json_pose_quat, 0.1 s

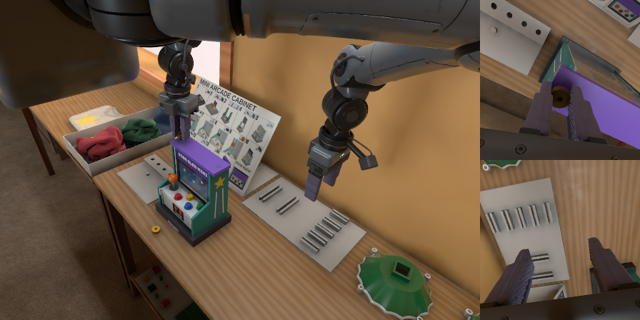R 404 -308 261, 0 0 -100, -100 0 0, 68. L 294 96 257, 0 0 -100, 33 -95 0, 22. Base. Camera -122 -534 728, 58 55 -60, 71 -70 6
{"right": {"position": [0.404, -0.308, 0.261], "rotation": [0.002, -0.707, 0.707, 0.000], "gripper": 0.068}, "left": {"position": [0.294, 0.096, 0.257], "rotation": [0.002, 0.986, 0.165, 0.000], "gripper": 0.022}, "base": [0.000, 0.000, 0.000]}

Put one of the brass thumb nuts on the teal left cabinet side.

{"right": {"position": [0.404, -0.309, 0.262], "rotation": [0.003, -0.707, 0.707, 0.000]}, "left": {"position": [0.294, 0.096, 0.253], "gripper": 0.000}}
